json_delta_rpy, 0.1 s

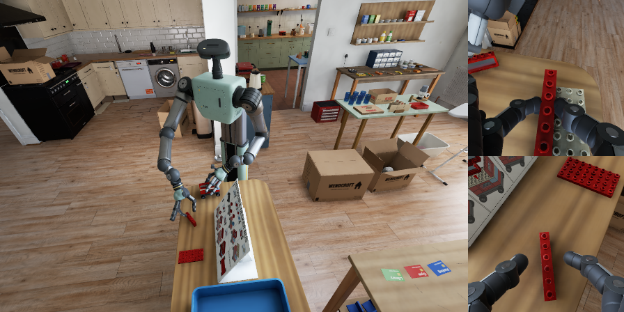R 602 114 883, 27 58 -77, 93 -37 5, 39, tips 0 -29 145, 23 102 130, 0 27 147, -23 102 130. L 390 94 918, 58 -57 -58, -71 -70 -2, 9, tips 0 16 144, 23 -84 143, 0 -11 145, -23 -77 145. Base. Camera 1130 754 1883, -68 -41 -61, -50 86 -3

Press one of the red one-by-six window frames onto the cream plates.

{"left": {"position": {"x": 0.1, "y": -0.2, "z": 0.3}, "grip": 0.00, "thumb": {"thumb_x": 0.0, "thumb_y": 8.9, "thumb_z": 4.9}, "index": {"index_x": 0.0, "index_y": 2.0, "index_z": 1.2}, "middle": {"middle_x": 0.0, "middle_y": -12.4, "middle_z": 9.3}}}
